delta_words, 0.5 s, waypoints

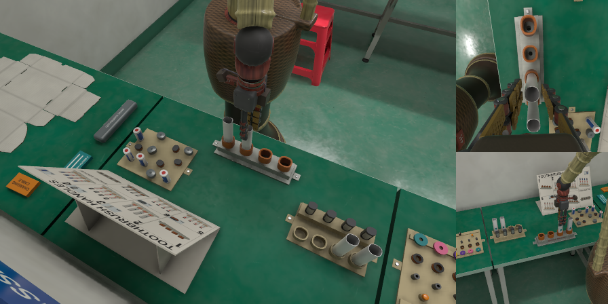R 48 634 496, 0 100 0, -47 0 -88, 38. Base. Camera 787, -1 84 55, 100 2 0

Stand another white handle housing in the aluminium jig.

R right 19 up 56 near 26 B500500500
